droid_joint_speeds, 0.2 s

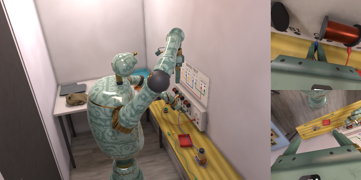R joints 150 23 -99 84 -92 140 -168, 334 -101 587, 0 0 -100, 0 100 0, 110. L joints 49 58 -72 113 43 -77 -83, 504 303 85, 64 12 -76, 16 -99 -1, 11. Torso joints 432. Base. Camera 80 -1139 1072, 3 89 -46, 99 -8 -8

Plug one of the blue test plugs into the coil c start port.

[-0.01, -0.01, -0.02, -0.03, -0.01, 0.00, -0.03, 0.00, 0.07, -0.09, 0.01, -0.21, 0.05, 0.10, -0.15, 1.00, 0.000, 0.000, 0.000, 0.00]
